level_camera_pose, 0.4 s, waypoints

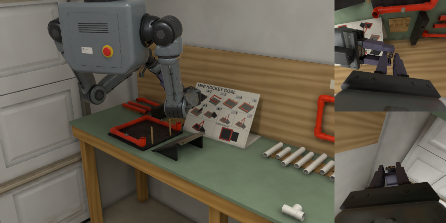R -37 562 1953, -52 -11 85, -73 57 -37, 33. L -46 549 1952, 45 82 36, -51 -10 85, 19. Base. Camera 873, -1 36 93, 100 4 0
R491641738448489585427557463033 L489637738545582536449490585019 B500500500

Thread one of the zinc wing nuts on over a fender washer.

R491641738448489585427557463030 L489637738545582536449490585000
